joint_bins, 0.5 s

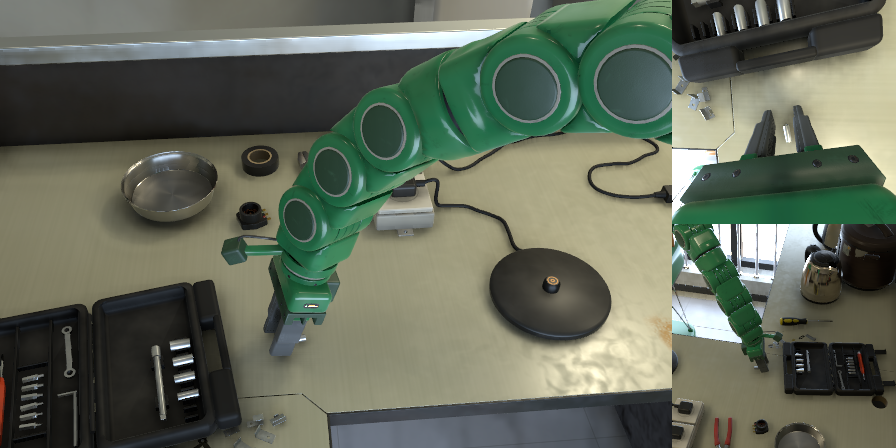R joints -60 20 6 17 12 13 119, 464 658 20, -5 30 -95, 98 19 0, 28. Camera -129 637 759, 73 -6 -68, -8 -100 0

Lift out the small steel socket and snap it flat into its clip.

141 130 111 123 112 138 161 75
